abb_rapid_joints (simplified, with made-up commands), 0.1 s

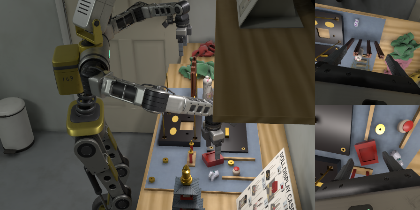R joints 93 45 -122 77 -80 61 -163, 505 -311 74, 0 0 -100, 21 -98 0, 82. L joints 95 45 -79 94 94 -104 31, 470 223 304, 0 0 -100, 31 95 0, 110. Torso joints 463. Base. Camera 197 -1653 1186, 6 84 -54, 99 -10 -6
T_ROB_R: MoveAbsJ [93.1,44.7,-122.2,77.3,-80.3,61.2,-162.9], v10, fine, tool0;
T_ROB_R: g_MoveTo 82.0;
T_ROB_L: MoveAbsJ [94.8,45.2,-78.7,93.5,94.2,-104.5,31.2], v10, fine, tool0;
T_ROB_L: g_MoveTo 110.0;
Set_torso [462.7];
Set_base [0.0,0.0,0.0];

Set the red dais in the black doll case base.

T_ROB_R: MoveAbsJ [93.0,44.7,-122.2,77.3,-80.4,61.1,-162.7], v10, fine, tool0;
Set_base [-0.2,0.0,0.0];
